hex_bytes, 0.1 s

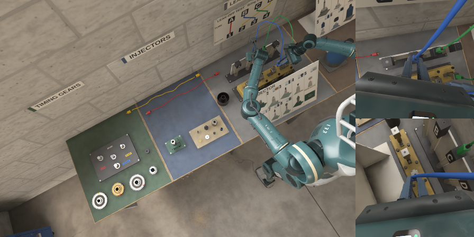R 424 1346 719, -49 87 -8, -24 -4 97, 14. L 265 1305 766, -2 83 55, 100 -1 5, 14. Base. Camera 1535, -13 95 28, 99 14 0

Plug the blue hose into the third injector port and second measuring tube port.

80D802857800800800FFF8097FC85C800800800FFF800800800
